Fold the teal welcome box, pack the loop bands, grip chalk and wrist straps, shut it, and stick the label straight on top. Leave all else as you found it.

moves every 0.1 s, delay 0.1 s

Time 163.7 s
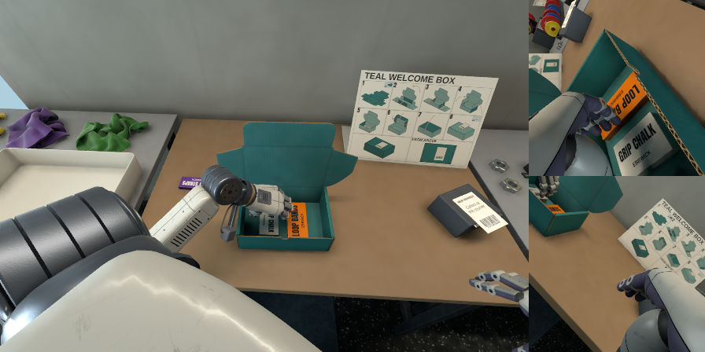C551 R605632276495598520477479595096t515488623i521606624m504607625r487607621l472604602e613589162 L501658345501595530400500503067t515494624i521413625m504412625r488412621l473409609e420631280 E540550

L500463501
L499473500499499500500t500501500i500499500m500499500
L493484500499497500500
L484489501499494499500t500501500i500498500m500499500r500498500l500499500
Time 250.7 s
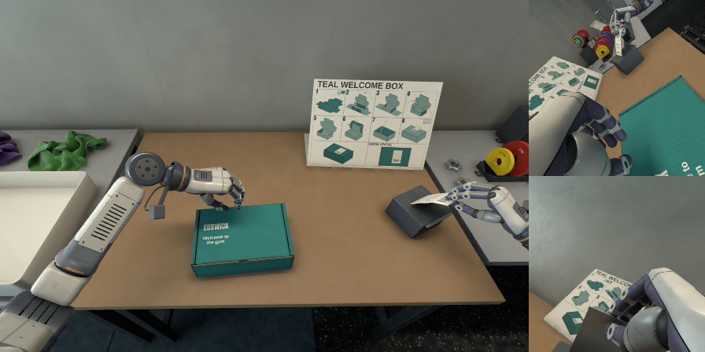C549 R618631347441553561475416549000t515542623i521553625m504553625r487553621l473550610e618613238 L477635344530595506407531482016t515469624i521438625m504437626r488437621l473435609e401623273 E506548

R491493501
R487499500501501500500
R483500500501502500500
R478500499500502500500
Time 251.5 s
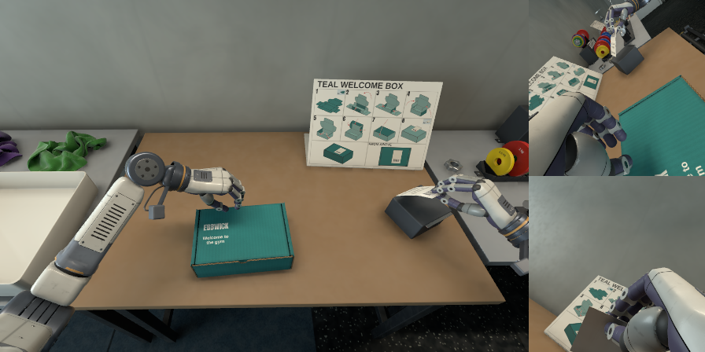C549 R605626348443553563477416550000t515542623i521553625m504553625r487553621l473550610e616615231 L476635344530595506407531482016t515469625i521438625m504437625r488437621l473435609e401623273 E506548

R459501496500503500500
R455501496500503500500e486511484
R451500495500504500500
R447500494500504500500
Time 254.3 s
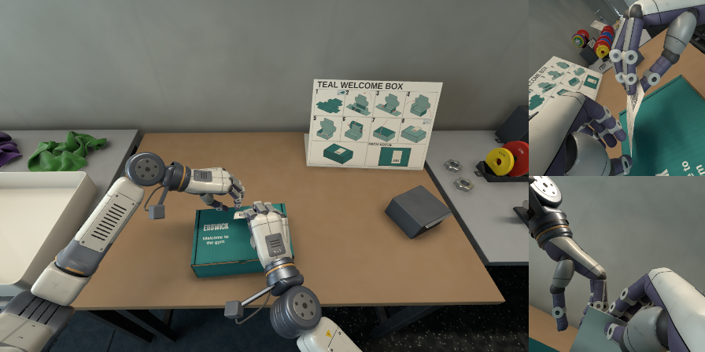C549 R490627331466553578494416554000t516541623i521553625m504553625r487553621l473550610e569640226 L476636344530595506407531482016t515469625i521438625m504437625r488437621l473435609e401623273 E506548

R500505501500499501500 L501500499
R501510501500498502500 L502501498
R501513500 L503501498
R501514498500499501500 L505501498
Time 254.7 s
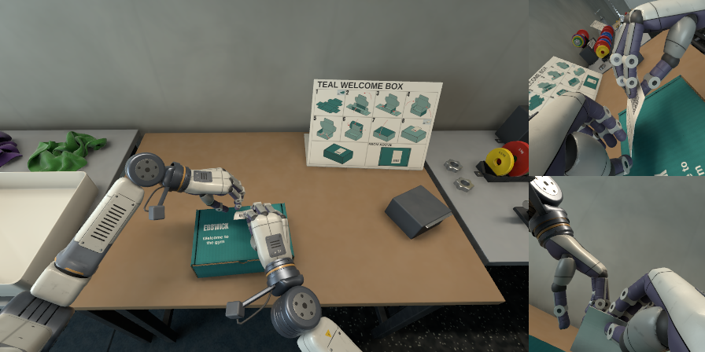C549 R490629331464552577495416554000t516541623i521553625m504553625r487553621l473550610e569640226 L477636344530595506407531482016t515469625i521438625m504437625r488437621l473435609e400623273 E506548

R501515494 L506501499
R501517490 L508502499
R501518489t502508498i499494498 L510503500
R501517490 L513504500
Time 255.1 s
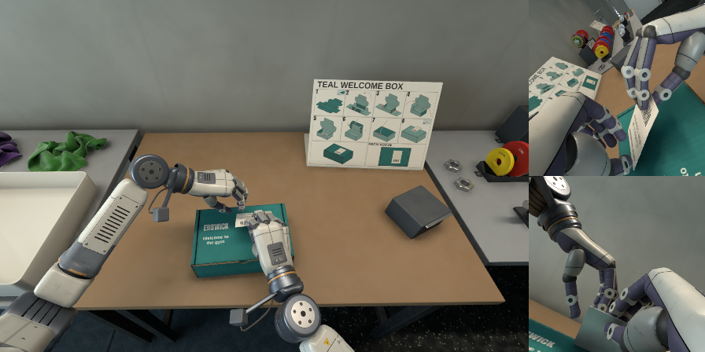C549 R490635329463552577495416554000t516541623i521553625m504553625r487553621l473550610e569640222 L479636343530595506407531482016t515469625i521438625m504437625r488437621l473435609e402624273 E506548

R501517493 L518507502
R501515494 L523510503
R501512496 L523512502
R501509497 L518513502
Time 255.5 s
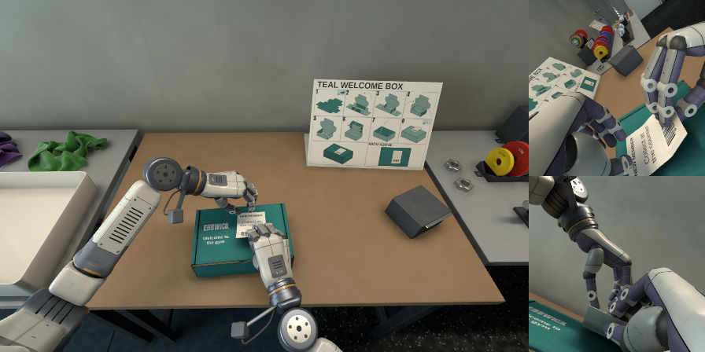C549 R490642326463552577495416554000t516542624i521553626m504553625r487553621l473550610e571639219 L486639344530595506407531482016t515469625i521438625m504437625r488437621l473435609e406626275 E506548

R500506498 L511514501
L506513500
L502512500
L501510500
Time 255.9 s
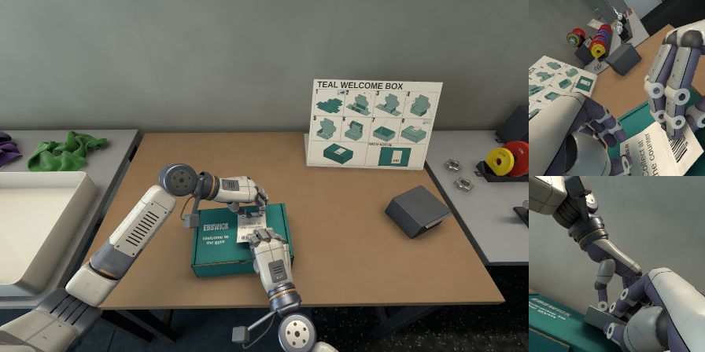C549 R491644325463552577495416554000t516542624i521553626m504553625r487553621l473550610e572639220 L491644344530595506407531482016t515469625i521438625m504437625r488437621l473435609e410628275 E506548

L500508500
L500509500t500501500
hold
hold
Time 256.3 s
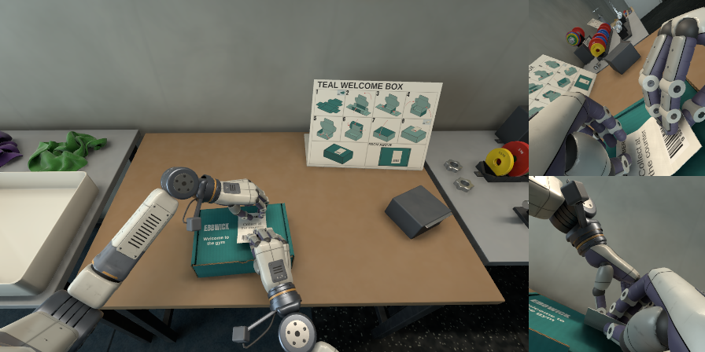C549 R491645325463552577495416554000t516541624i521553625m504553625r487553621l473550610e572639220 L491647344530595506407531482014t515467624i521438625m504437625r488437621l473435609e410628275 E506548

Lt500503501
Lt500504501
hold
Rt501504499i500497499m500498500 L501507499t499505501
R500499500t499500500i500499500m500499500 L501508499
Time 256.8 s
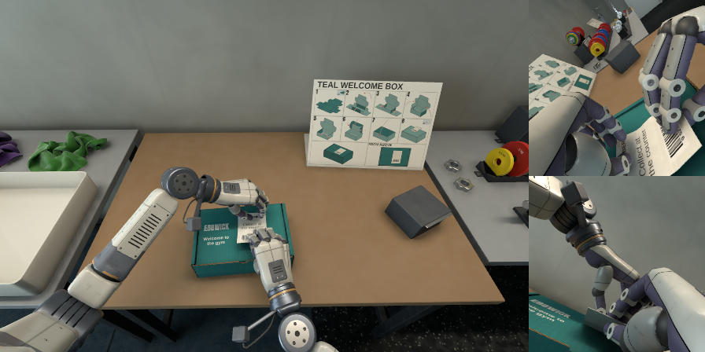C549 R491644325463552577495416554000t516541624i521553625m504553625r487553621l473550610e572639220 L491647345530595506407531482014t516467624i521438625m504437625r488437621l473435609e410628275 E506548

R500498500t500498500i500502500m500502500r500502500l500502500 L501509499
R500498500t500496500i500504500m500505500r500505500l500505500 Lt499506502
R501499499t501500500i500502500m500501500r500502500l500502500
R501499498t501499500i500503500m500502500r500502500l500502500 Lt499508502
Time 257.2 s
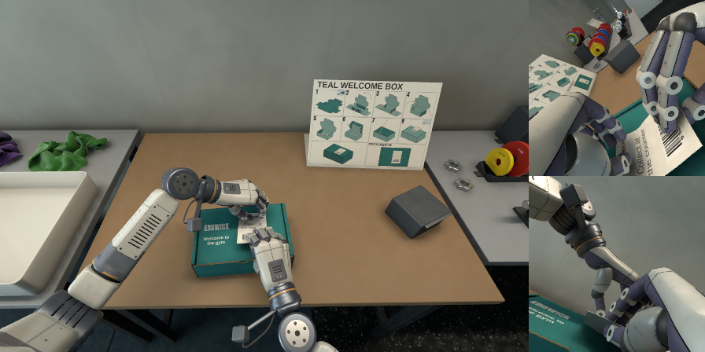C549 R491644325463552577495416554002t515538624i521554625m504555625r487555621l473552610e572639220 L491647345530595506407531482013t515466623i521438625m504437625r488437621l473435609e410628275 E506548

R501499494t501495500i500506500m500505500r500506500l501508500 Lt499508502
R502499487t501494499l500512500 Lt499509502
R502500480t502494499i500505500m500505500r500505501l499509500 L500509499500501500500t498510503
R502500476l499505500 L499508500t494511503
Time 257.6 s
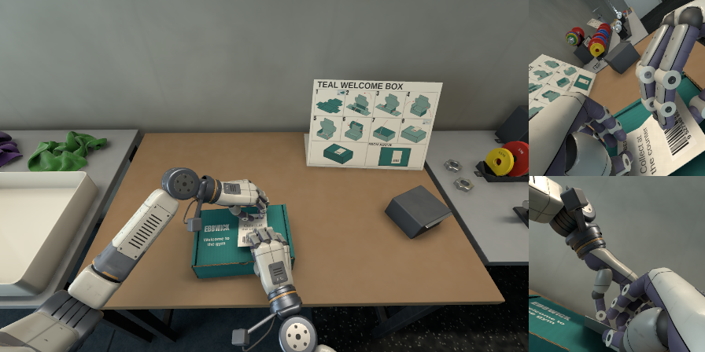C549 R491644324463552577495416554011t514533625i521559625m504559625r487559621l473557610e572639218 L492647344530595506407531482013t518465623i521438625m504437625r488437621l473435609e411628275 E506548

R502501472t503498499 Lt492513503
R503503468 Lt491515503
R503507470t502500500 Lt492516503
R502511480 Lt492517503
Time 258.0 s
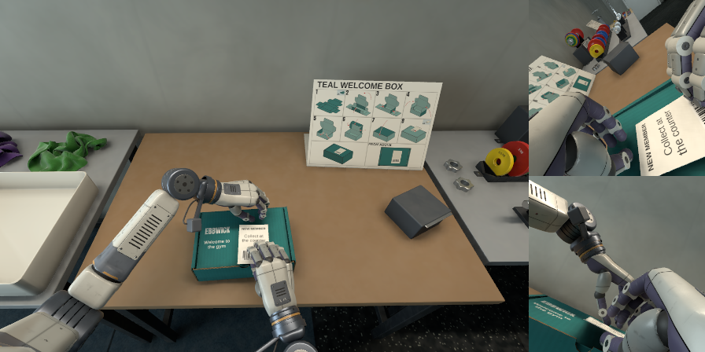C549 R492644312463552577495416554019t516529624i521562625m504562625r487562622l472565610e577636212 L492647344531595506407531483011t518463623i521438625m504437625r488437621l473435609e410628275 E506548

R501517490t500501500 Lt492518502
R501524496t500502500 Lt492519502
R500523499t499502500
Lt491520502
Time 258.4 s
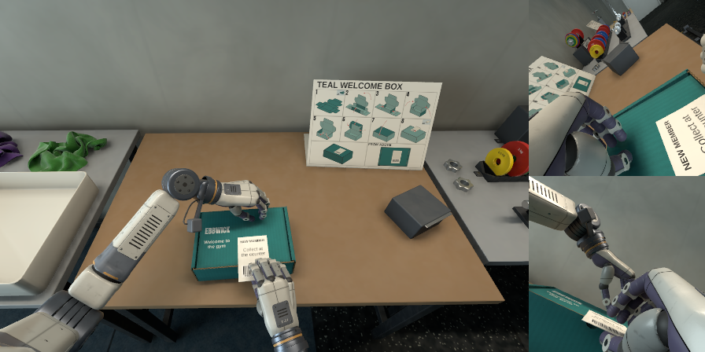C549 R492650306463552577495416554017t517530624i521562625m504562625r487562622l472565610e580635211 L492647344531595506407531483012t517464624i521438625m504437625r488437621l473435609e410628275 E506548

Rt499501501 Lt492521502
R499504502r500497499 Lt492521502
Rt499500500i500499500l500497500 Lt492522502
R499503502t500504498i500497499l500495500 Lt492523502
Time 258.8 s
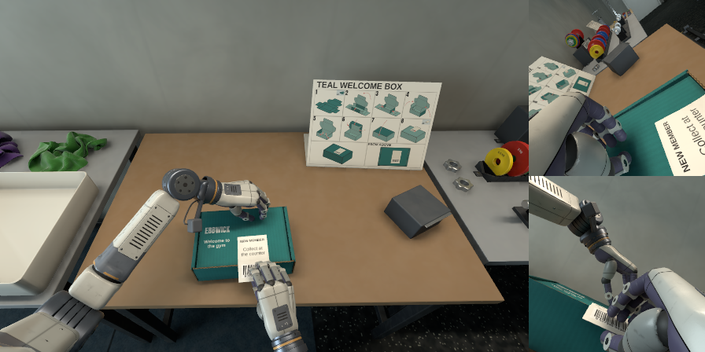C549 R492653306463551578495415553018t516531625i521562625m504564626r487566623l472565610e580635212 L492647344531595506407532483013t515465623i521438625m504437625r488437621l473435609e410628275 E506548

R499499501t500506498i500496499m500497499
R499495500 Lt493523502
R499493500
R500494501t500504499i500499499m500498499r500498499l500499500
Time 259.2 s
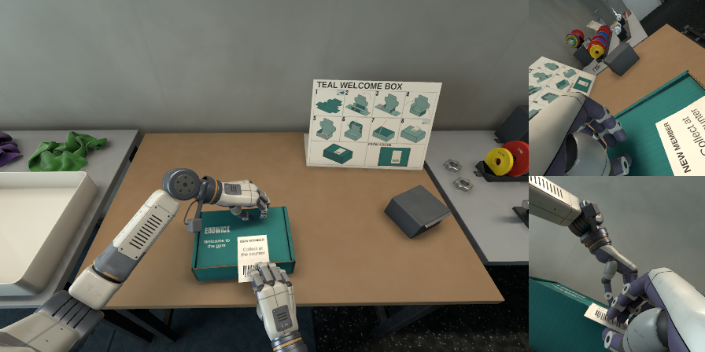C549 R492652305463552577495416554011t516535623i521559624m504562625r487563622l472560610e580635212 L492647344531595506407532483015t514467623i521438625m504437625r488437621l473435609e410628275 E506548

R500496501t500504499i500498499 Lt494522502
Rt500504499i500498500m500498500
Rt500504499i500498500
R499500502i500498500l500499500 Lt495522502
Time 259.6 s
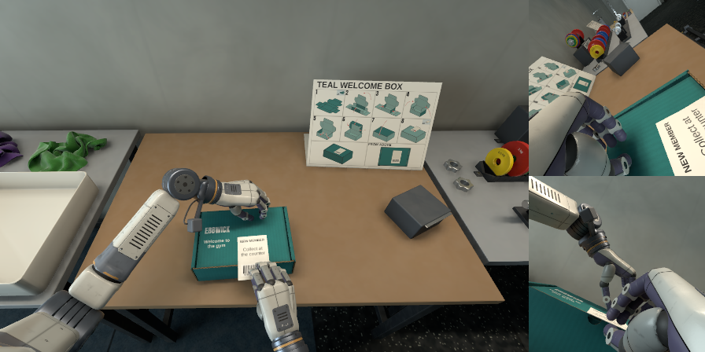C549 R492650305463552577495416554004t516539622i521557624m504560624r487561621l472559610e581635210 L492647344531595506407532483015t514467623i521438625m504437625r488437621l473435609e410628275 E506548

Rm500498500l500498500
Rt499498501i500500501m500499500r500501500 Lt495523502
Rt499496501 L499501502500500500500t495522502
Rt499497501l501499500 Lt495522503
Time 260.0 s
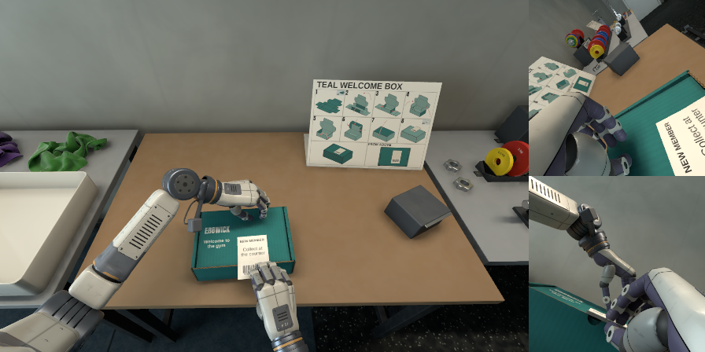C549 R492650305463552577495416554001t516541622i521556624m504559625r487561621l472558610e580635210 L492647344531595506407532483015t515468623i521438625m504437625r488437621l473435609e410628275 E506548

Rt500499501l501498500
Lt498513501
Rr500501501 Lt498511500
Rt499493502i500506501m500503501r500500501l499503500 Lt499510500
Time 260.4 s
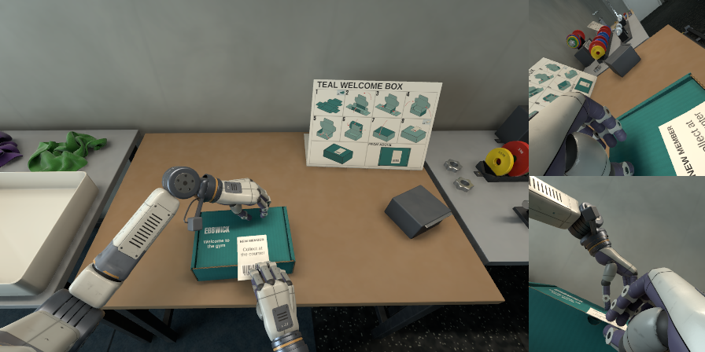C549 R492650305463552577495416554004t516538623i521556625m504558625r487562621l473556610e580635210 L493645344531595507407532483023t512476626i521438625m504437625r488437621l473435609e410628275 E506548

R500501502t499492502l500506499 Lt499508501
R500502502t499495501i500502500m500500501r500497500l500505499 Lt500507501
Rt500501500m500499500l500504500 Lt500505501
Rt500505500i500497500m500497500r500497500l500499500 Lt500505500
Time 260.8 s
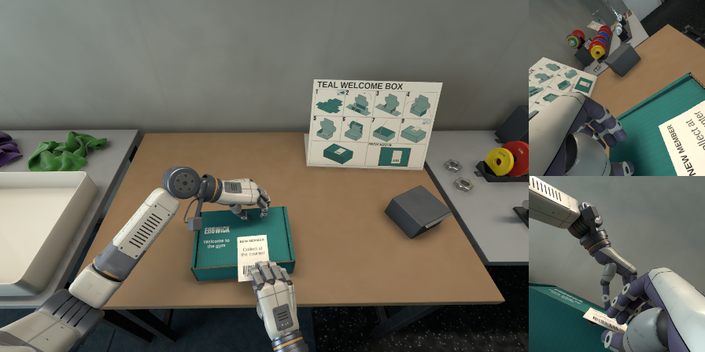C549 R493650305463552577495416554014t515532625i521561626m504561626r487562622l473560609e581635210 L492646344531595507407532483022t513475626i521438625m504437625r488437621l473435609e411628275 E506548

R500499500t500505499i500498500m500499500r500497500 Lt500504500
Rt500502500m500498500 Lt500503500
Rt500505500i500494500m500494500r500494500l500496500 Lt501502500
R500500501l500496500 Lt501501500
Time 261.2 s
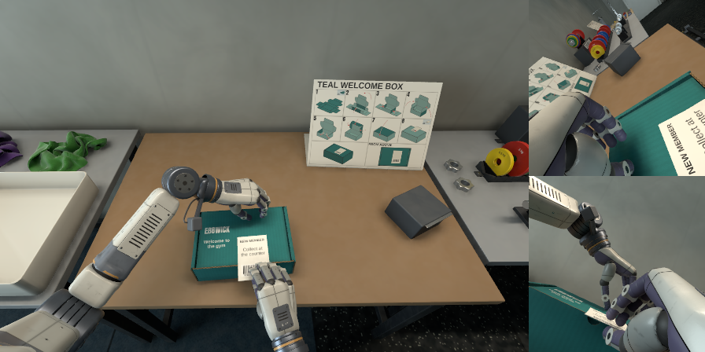C549 R493650305463552577495416554007t515536624i521558625m504559626r487558622l473560609e581635210 L492646344531595507407532483022t514474625i521438625m504437625r488437621l473435609e411628275 E506548

Rt500505500i500494500m500494500r500494500l500496500 Lt501500501
Rt500504499i500499499m500499499r500498499l500494500 Lt501499501
Rt501508497i500498498m500498498r501497499 Lt501498500
Rt502513495i500496498r501496498l500497500
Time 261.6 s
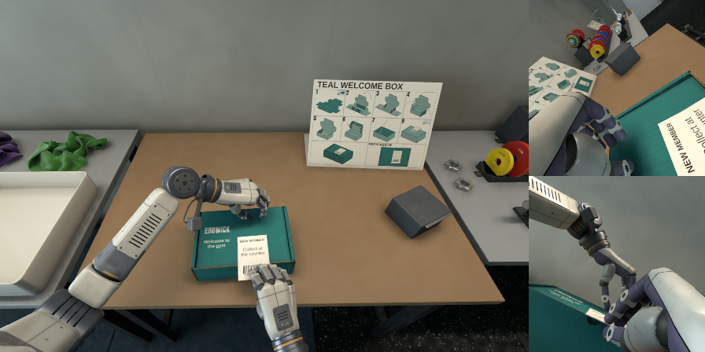C549 R493649305463552577495416554000t515538625i521553626m504554626r487554623l472554609e581635210 L492646344531595507407531483020t514473625i521438625m504437625r488437621l473435609e411628275 E506548

Rt501511496m500496498r501496498 Lt502498500
Ri500495498m500495498l500499500 Lt501498500
hold
Rr500497499 Lt501498500
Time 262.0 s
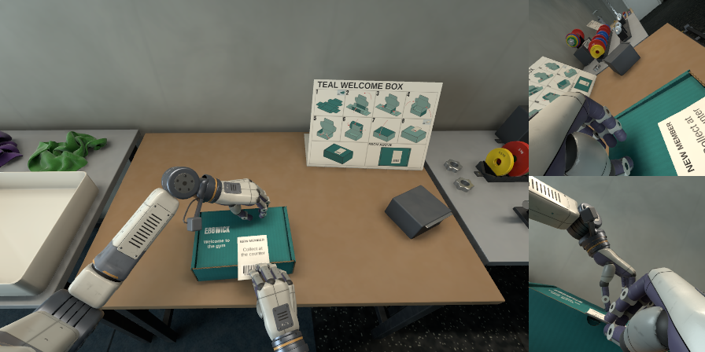C549 R493649305463552577495416554000t515541624i521552625m504555626r487555622l472551609e581635210 L492646344531595507407531483018t514471625i521438625m504437625r488437621l473435609e411628275 E506548

hold
Lt501499500
hold
Lt501500500
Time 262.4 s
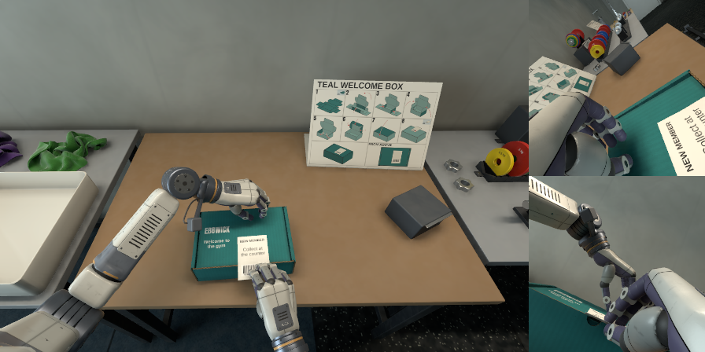C549 R493649305463552577495416554000t515541624i521552625m504554626r487555622l472550609e581635210 L492646344531595507407531483015t515468625i521438625m504437625r488437621l473435609e411628275 E506548

hold
R500500501 Lt501501500
R500496502 L501503499
R500492504 L501504499
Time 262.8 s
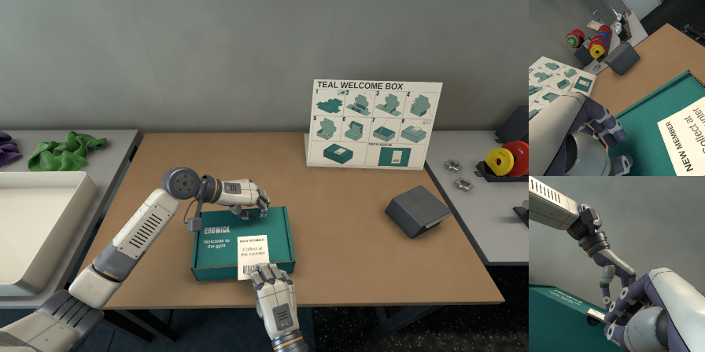C549 R493649305463552577495416554000t515541624i521552625m504554625r487554622l472550609e581635210 L492646344531595507407532483015t515468624i521438625m504437625r488437621l473435609e411628275 E506548

R499490505r501496498
R499488506 L500505500
R499487508 Lt501502500
R499485509i499494498r500501501
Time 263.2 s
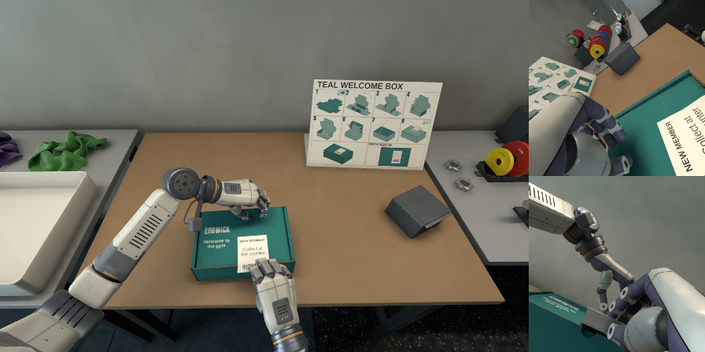C549 R492646307463552577495416554000t515542624i521553625m504553625r488551620l472550609e580635210 L492646344531595507407532483015t515468624i521438625m504437625r488437621l473435609e411628275 E506548

R499485511
R499484511
R499483512 Lt501503501
R499482512
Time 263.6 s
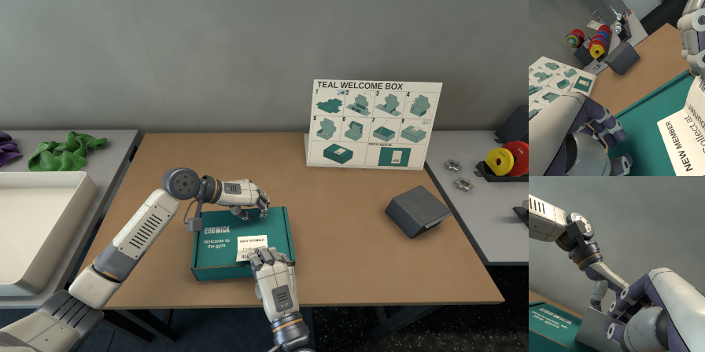C549 R492639311463552577495416554000t515541624i521553625m504552625r488552621l472550609e577636209 L492647344531595507407532483015t515468624i521438625m504437625r488437621l473435609e411628275 E506548

R499481512
R499480511 Lt498505501
R499482510
R500487509 Lt497506502
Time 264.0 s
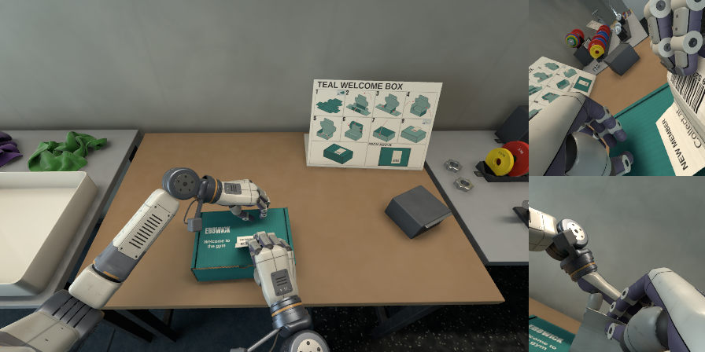C549 R492631316463552577495416554000t515542624i521553625m504552625r488552621l472550609e572637210 L492647344531595506407532483014t517467623i521438625m504437625r488437621l473435609e411628275 E506548

R499490509
R499492508
R499493507 Lt496506501
R500494505
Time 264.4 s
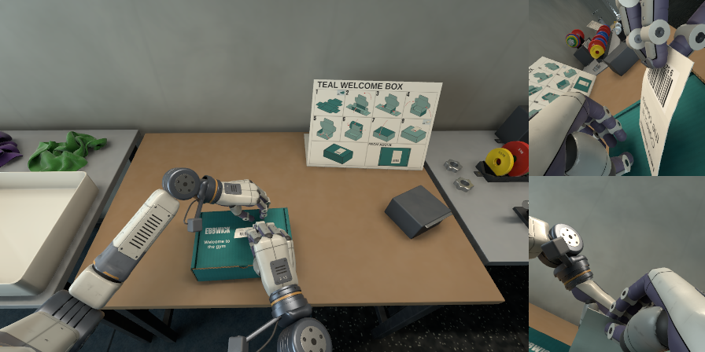C549 R491627318463552577495416554000t515542624i521553625m504553625r488552621l472550609e571638213 L492647344531595506407532483014t517467624i521438625m504437625r488437621l473435609e411628275 E506548

R500497504 Lt496507501
hold
R500501501 Lt495507501
hold
L499504501
Lt495507501
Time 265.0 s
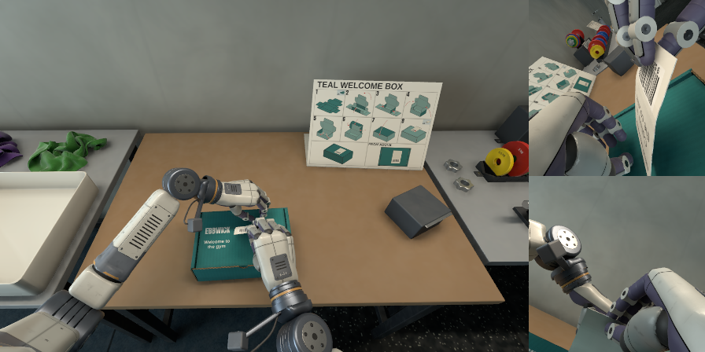C549 R491626320463552577495416554000t515542624i521553625m504553625r488552621l472550609e570638215 L492647344531595506407532483015t516467624i521438625m504437625r488437621l473435609e411628275 E506548

hold
Lt495508501
hold
R501501502 Lt494508501
Lt494508502
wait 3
L501498500499501501500t494511501i500497500m500498500r500498500l500497500
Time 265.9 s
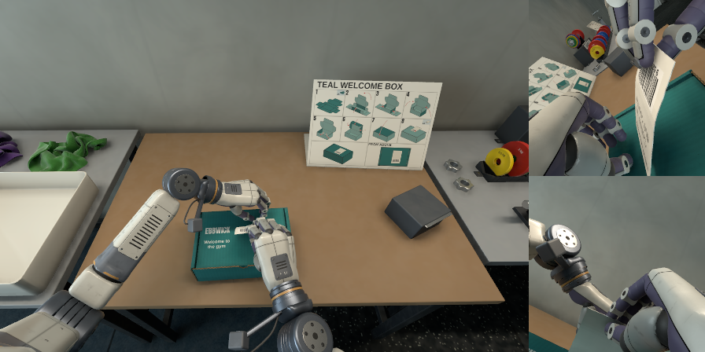C549 R491626320463552577495416554000t515542624i521553625m504553625r488552621l472550609e570638215 L492646344531595506407532483015t515468625i521438625m504437625r488437621l473435609e411628275 E506548

L503492499499502501500t494515500i500494500m500495500r500495500l500494500
L504486500499502502500t497514500
R500500501 L505483501t502503499i500496500m500495500r500495500l500496500
R500500503500501500500 L505481503500501502500t505497499i500497500m500496500r500496500l500497500
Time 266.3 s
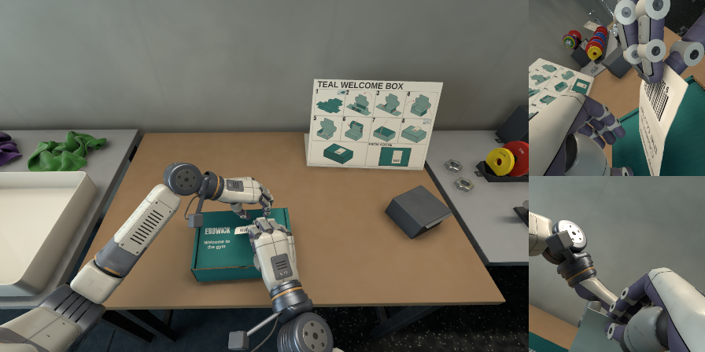C549 R491626320463552577495416554000t515542624i521553625m504553625r488552621l472550609e571638214 L494643343529596504406530484034t510482625i521432625m504433625r488432621l473430609e411627276 E506548

R499501508 L504481506499501502500t504498499i500495500m500494500r500494500l500495500
R499502514500502500500 L503483509499500502500r500496500
R499502518500503499500 L503487509499500502500t501504500i500494500m500495500r500495500l500494500
R499503518 L503493505500500502500
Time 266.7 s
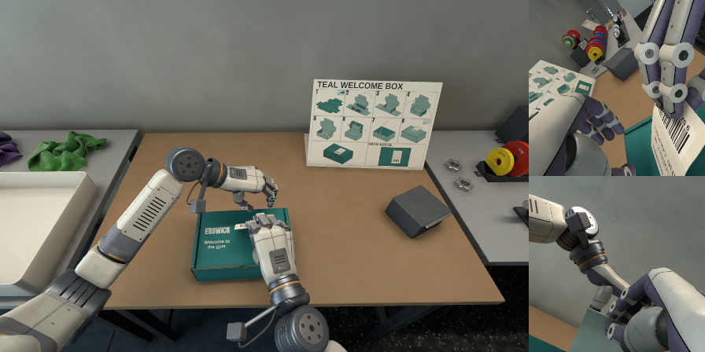C549 R491626323464552578496416554000t515542624i521553625m504553625r488552621l472550609e569639216 L495636346527596504405527485037t514479624i521428625m504427625r488427622l473425609e412625283 E506548

R499503515500502500500 L504497501500500502500t500505500i500495500m500495500r500495500l500495500
R499506510 L504500499500500502500
R499508506e502501508 L504500499t500505500i500495500m500495500r500495500l500495500
R500511503e508500509 L504501499500500501500r500496500
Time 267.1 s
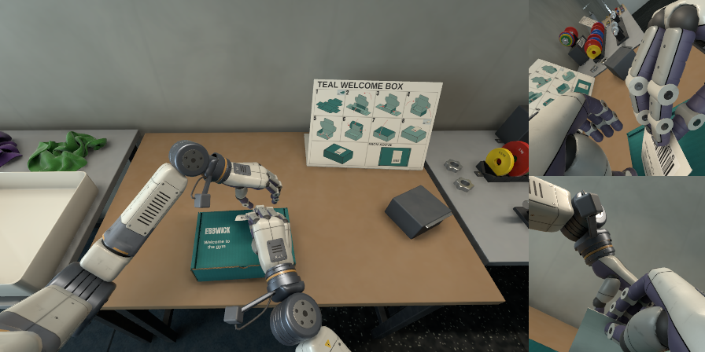C549 R491628329467552579497416554000t515542624i521553625m504553625r488552621l472550609e565640220 L496635347524597503404524485048t514485624i521422625m504421625r488421622l473419610e414624285 E506548

R500511501e509499507 L504501499500500501500t501505500i500495500m500495500r500495500l500495500
R500510498 L504501499500500502500t500504500r500496500
R500509495 L504501499t500505500i500495500m500495500r500495500l500497500
R500510492498500500500 L504501499500500501500t500504500m500496500r500496500l500498500
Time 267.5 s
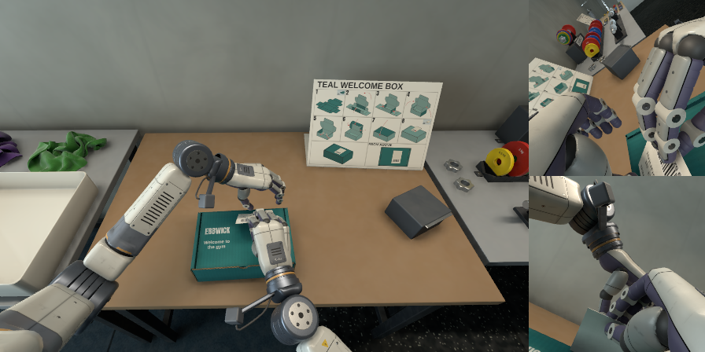C549 R491632329467552579497416554000t515542624i521553625m504553625r488552621l472550609e568640223 L498635346522597503404522485059t515490624i521416625m504416625r488415622l473413609e415624286 E506548

R501511491496500499500 L503501498499500501500t500504500i500496500r500497500l500497499
R501512492496500499500 L503504497i500498500m500498500
R501514492497500500500 L503507495500500501500t500502500i500498500m500498500r500498500l500498499
R500515493 L502510492500500502500
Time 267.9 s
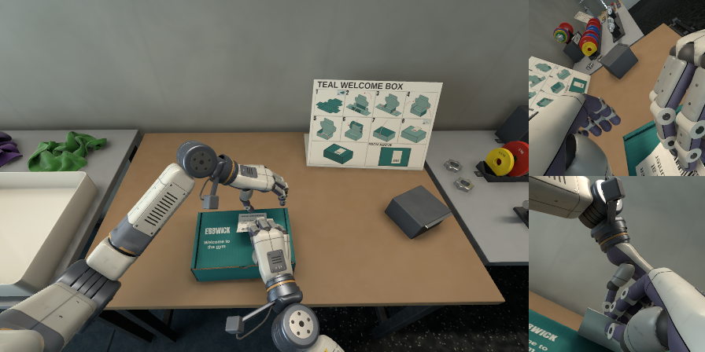C549 R491637326467556576497419558000t515542624i521553625m504553625r488552621l472550609e569639219 L499636345521598502403521484067t515494624i521412625m504412625r488412622l473412610e416624287 E506548

R500515494 L501512491t500501500l499496499
R500514495 L501514491
R500513496 L501514493
R500509497 L501513495
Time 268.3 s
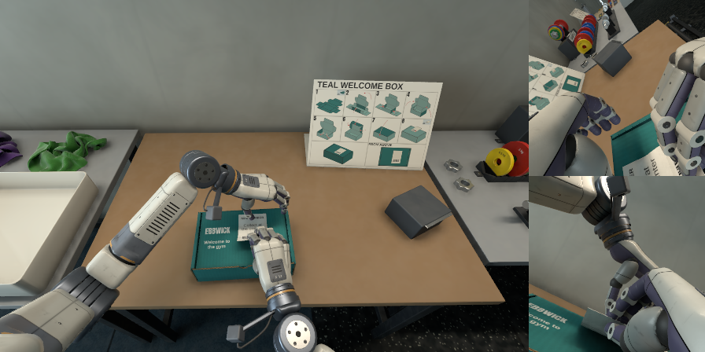C549 R491642324467556576497419558000t515542624i521553625m504553625r488552621l472550609e569639217 L500640342519598502403519484069t515495624i521411625m504411625r488411622l473410609e415625284 E506548

R501505498 L500512496
L500510497
L500508499
L500506500
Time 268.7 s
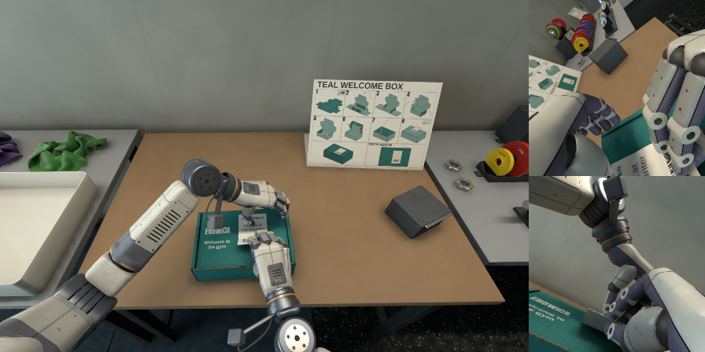C549 R491645323467556576497419558000t515542624i521553625m504553625r488552621l472550609e570639217 L500645340519598502403519484069t515495624i521411625m504411625r488411622l472409609e415627281 E506548

R500500501 L500506500
L500506500
hold
hold
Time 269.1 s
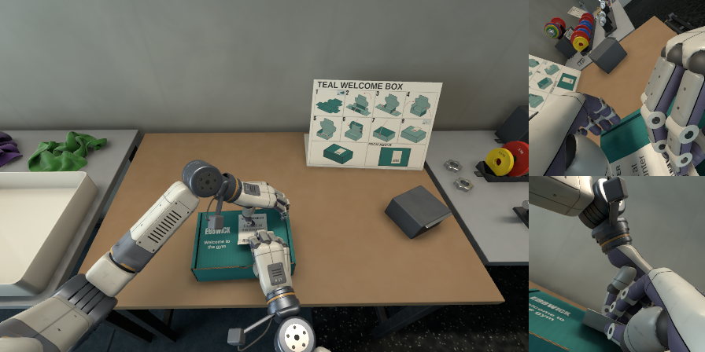C549 R491645323467556576497419558000t515541624i521553625m504553625r488552621l472550609e570639217 L500646341519598503403519484069t515495624i521411625m504411625r488411622l472409609e415627281 E506548

Lt501501501
R500500500
R500499500
hold
Lt500502500
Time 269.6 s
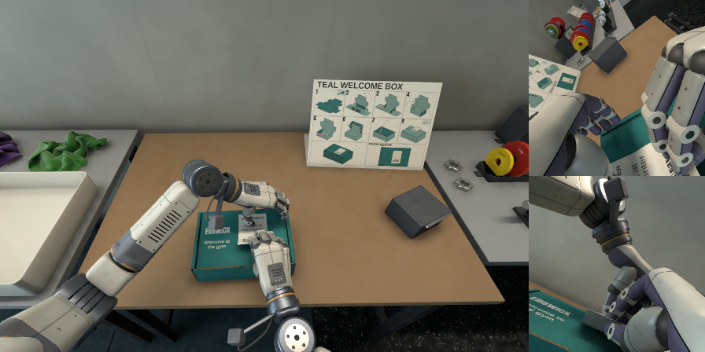C549 R491645323467556576497419558000t515541624i521553625m504553625r488552621l472550609e570639217 L500646341518598503403519484069t515495625i521411625m504411625r488411622l472409609e415627281 E506548

hold
hold
hold
L500507499
hold
